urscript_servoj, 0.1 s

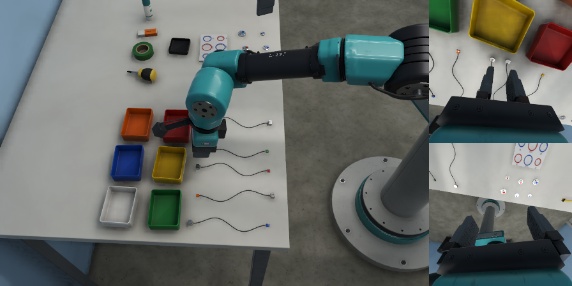R joints -8 23 97 -22 65 18, 597 -293 253, 0 0 -100, 0 -100 0, 94. L joints -23 71 46 -22 63 18, 824 -43 67, 15 -4 -99, -23 -97 1, 27. Camera 913 452 849, -13 -53 -84, -95 30 -4
servoj([-0.1459, 0.3933, 1.6900, -0.3834, 1.1404, 0.3219]) # right
rq_move(0) # right
servoj([-0.4055, 1.2373, 0.8104, -0.3850, 1.1001, 0.3200]) # left
rq_move(183) # left

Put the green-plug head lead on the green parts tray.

servoj([-0.1457, 0.3933, 1.6897, -0.3826, 1.1406, 0.3212]) # right
servoj([-0.4110, 1.3115, 0.7063, -0.3808, 1.1254, 0.3132]) # left
